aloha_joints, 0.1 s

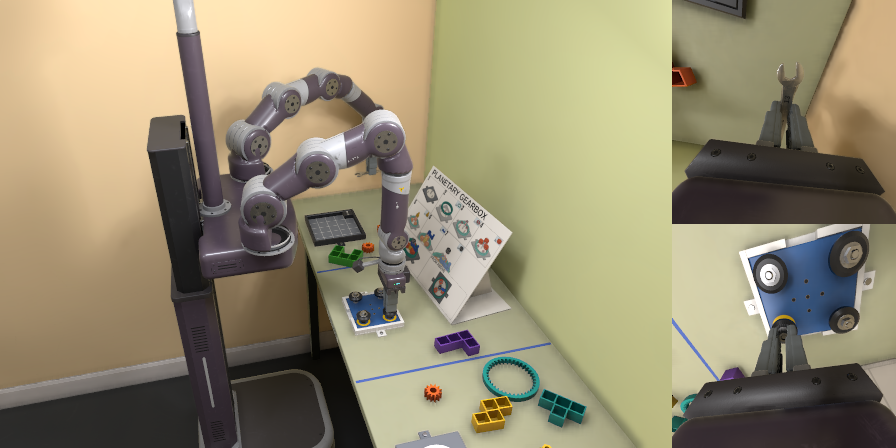R joints 9 53 2 125 -14 0 6, 367 -237 59, -1 0 -100, 3 100 0, 12. L joints 30 56 18 57 0 49 -26, 513 445 119, -1 0 -100, -6 100 0, 13. Torso joints 772. Base. Camera -23 -1350 1040, 18 83 -52, 97 -23 -2
[0.516, 0.971, 0.314, 1.003, 0.002, 0.858, -0.455, 0.14, 0.158, 0.927, 0.030, 2.189, -0.236, 0.000, 0.108, 0.13, 0.772, 0.000, 0.000, 0.000]

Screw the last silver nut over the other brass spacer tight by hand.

[0.516, 0.970, 0.315, 1.005, 0.002, 0.857, -0.455, 0.00, 0.159, 0.915, 0.057, 2.172, 0.019, 0.007, 0.324, 0.00, 0.772, 0.000, 0.000, 0.000]
